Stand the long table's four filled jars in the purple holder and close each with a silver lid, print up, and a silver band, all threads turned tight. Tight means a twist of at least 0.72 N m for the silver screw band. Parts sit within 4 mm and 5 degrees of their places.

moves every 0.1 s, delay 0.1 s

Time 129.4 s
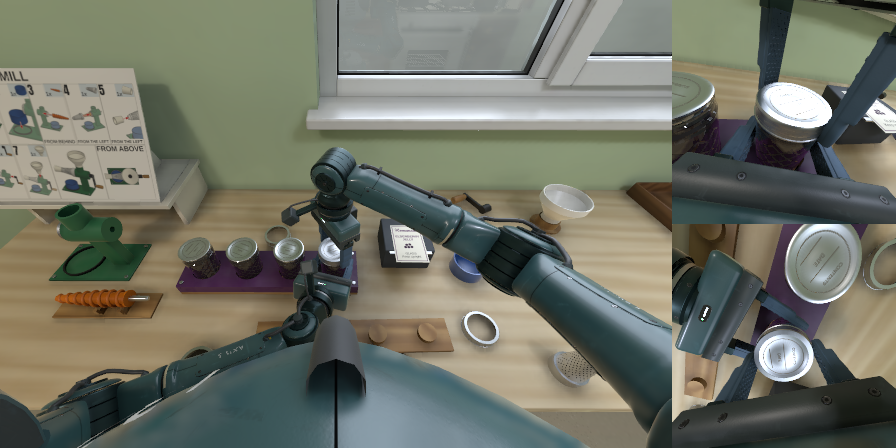C547 R495620338501600500448500585072e560579303 L496630340527530592596500472065e412610262 E500547

hold
hold
hold
R499500501500505501512
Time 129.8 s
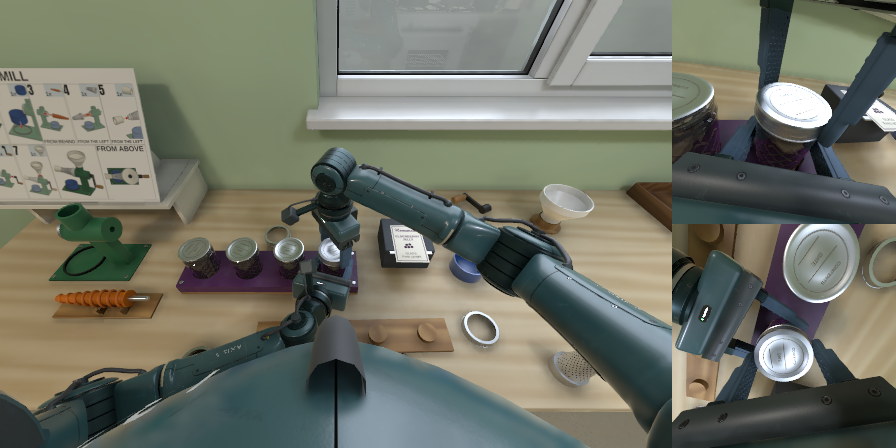C547 R495620338501600500449500586072e560579303 L496630340528530591596500471064e411610262 E500547

hold
R500500500500504500500
R500500500
hold
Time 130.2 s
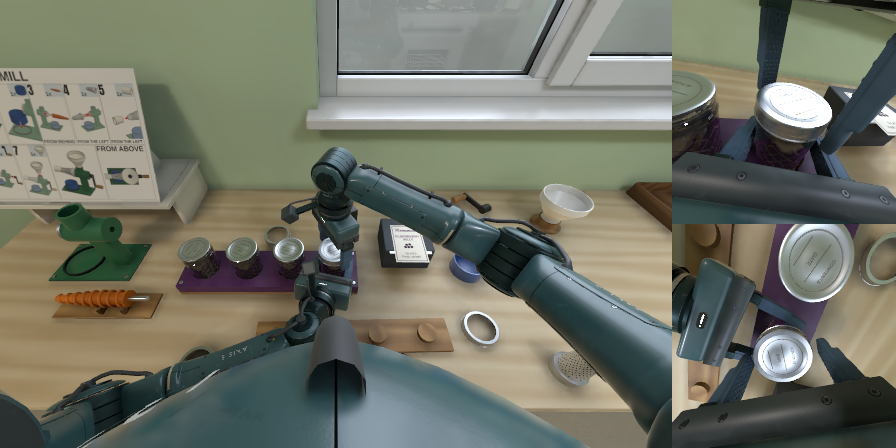C547 R495620338500600500452500588084e560579303 L496629340524529593597500475065e413611262 E500547

hold
L500500500500500500517
hold
hold
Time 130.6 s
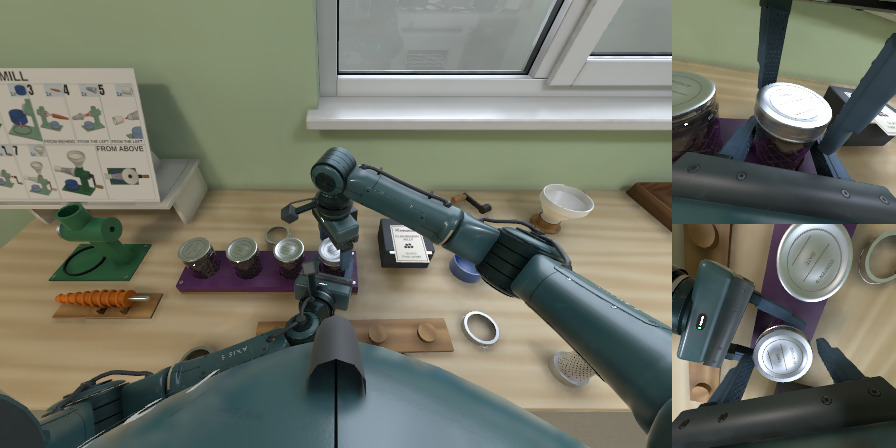C547 R495620338500600500453500588084e560579303 L496629340524529593597500475070e413611262 E500547

hold
R500499500
R500491500
R500483500500496500500e503485507
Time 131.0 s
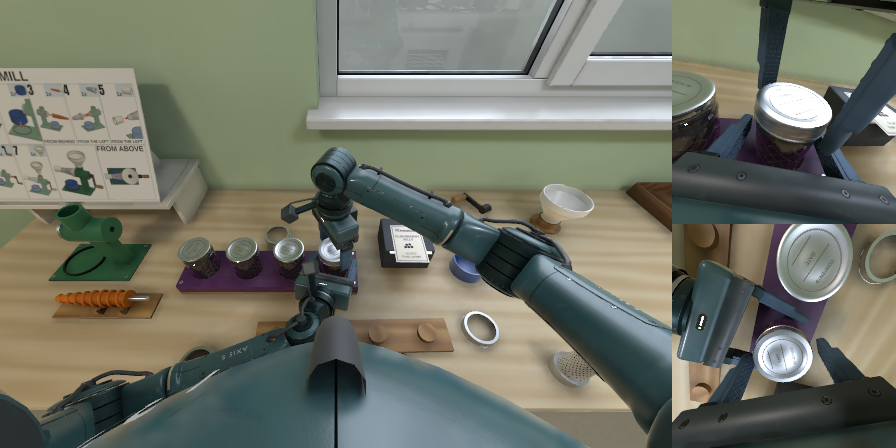C547 R495620338500600500453500588084e560579303 L496629340524529593597500475082e413611262 E500547

R500486500500479500500e506479510
R500495500500461500500e506483508
R500500500500452500500e504489505
R500500500500450500500
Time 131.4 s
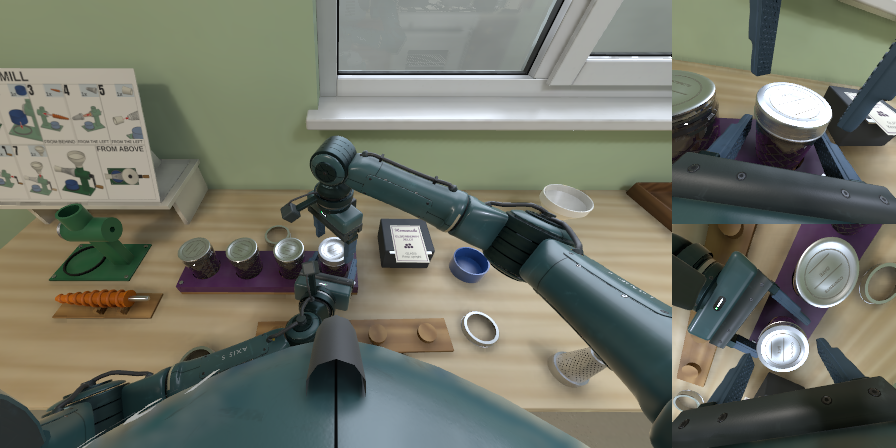C547 R495615338500600500429500571084e562573306 L496630340524529593597500475082e413611262 E500547

R500500500500449500500
R500500500500449500500
R500500500500450500500
R500500500500453500500
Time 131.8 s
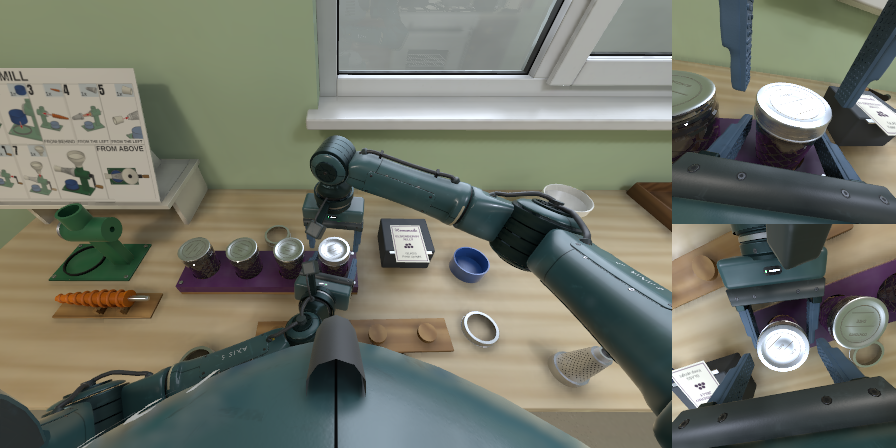C547 R495615338500600500400500504084e563569307 L496629340524529593597500475082e413611262 E500547

R500500500500470500500e502492502
hold
L501500500
hold
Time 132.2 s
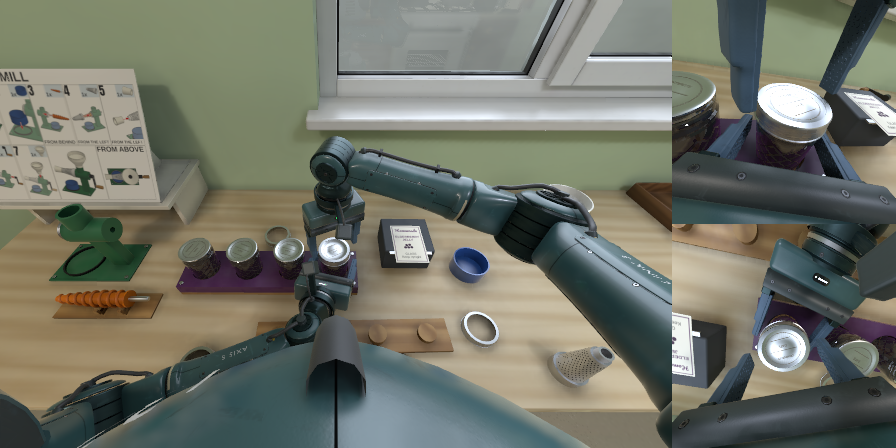C547 R495615338500600500408500460084e564566308 L496630341524529593597500475082e413611262 E500547

hold
hold
R500500500500479500500
R500500500501458500500
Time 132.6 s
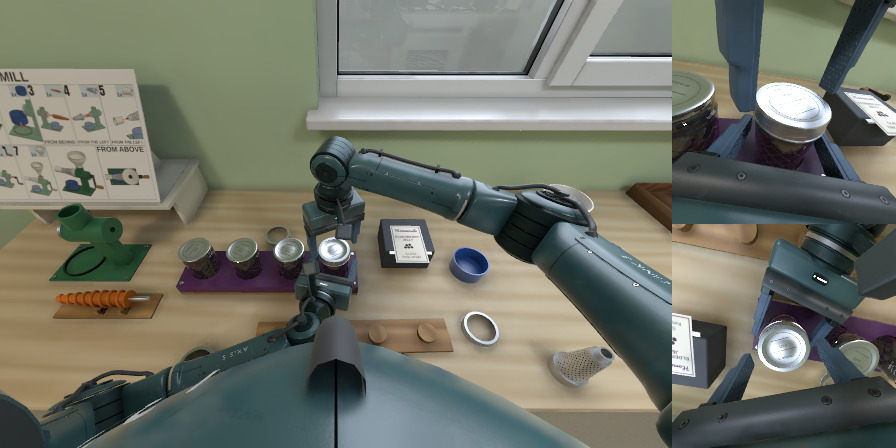C547 R495615338500600500410500457084e564567308 L496630340524529593597500475082e414611262 E500547

R500500500501450500500
R500500500500450500500
R500499500500450500500
R500499500500450500500
